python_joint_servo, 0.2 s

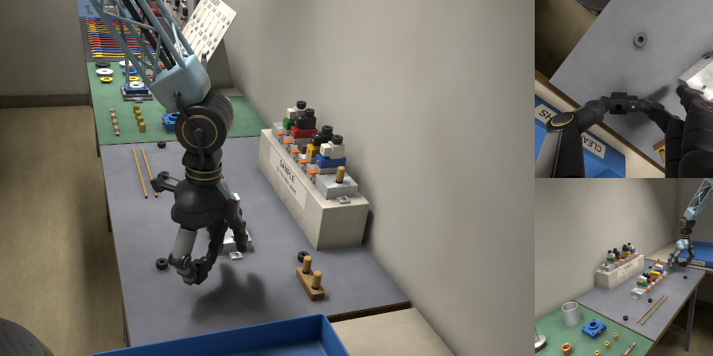R joints 69 43 12 104 -14 34 -68, 399 -567 74, 1 0 -100, 94 35 0, 42, tips 0 -33 176, 30 95 176, 0 32 178, -30 95 176. Torso joints 530. Camera -73 -1199 681, 62 63 -47, 74 -66 9
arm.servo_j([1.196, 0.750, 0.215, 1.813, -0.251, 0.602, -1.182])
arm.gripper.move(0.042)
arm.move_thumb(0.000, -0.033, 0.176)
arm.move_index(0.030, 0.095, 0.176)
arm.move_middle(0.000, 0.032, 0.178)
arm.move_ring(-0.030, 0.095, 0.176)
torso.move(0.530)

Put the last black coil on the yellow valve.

arm.servo_j([1.071, 0.709, 0.106, 1.830, -0.117, 0.604, -0.820])
arm.gripper.move(0.027)
arm.move_thumb(0.000, -0.015, 0.170)
arm.move_index(0.030, 0.094, 0.176)
arm.move_middle(0.000, 0.005, 0.169)
